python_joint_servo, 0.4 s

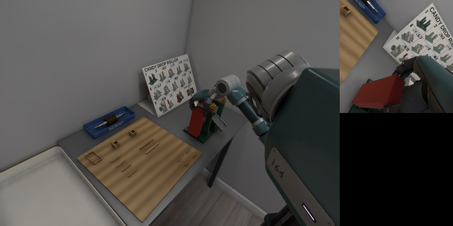R joints -37 -1 79 128 36 -75 -13, 53 -539 187, -15 -13 -98, 64 -77 0, 53, tips 15 12 124, 24 80 125, 6 80 125, -10 42 56, -22 42 51. Torso joints 845. Base. Camera 351 146 703, -18 -78 -60, -98 14 11
arm.servo_j([-0.641, -0.019, 1.383, 2.238, 0.623, -1.309, -0.223])
arm.gripper.move(0.053)
arm.move_thumb(0.015, 0.012, 0.124)
arm.move_index(0.024, 0.080, 0.125)
arm.move_middle(0.006, 0.080, 0.125)
arm.move_ring(-0.010, 0.042, 0.056)
arm.move_little(-0.022, 0.042, 0.051)
torso.move(0.845)
base.move(0.000, 0.000, 0.000)

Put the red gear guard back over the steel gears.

arm.servo_j([-0.675, 0.015, 1.436, 2.154, 0.703, -1.287, -0.261])
arm.gripper.move(0.038)
arm.move_thumb(0.018, 0.049, 0.116)
arm.move_index(0.022, 0.060, 0.122)
arm.move_middle(0.005, 0.062, 0.120)
arm.move_little(-0.021, 0.041, 0.052)
